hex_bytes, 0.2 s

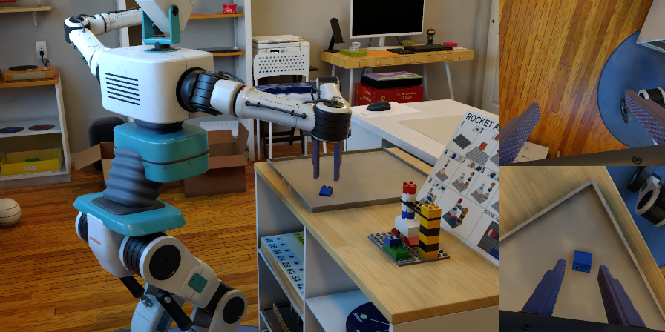R 210 573 1622, 0 100 0, -90 0 43, 50. L -350 402 2231, 0 100 0, 67 0 -74, 128. Base. Camera 640, -1 32 95, 100 3 0

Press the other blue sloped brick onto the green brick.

8088078E580180181E9CD800800800800800800000800800800
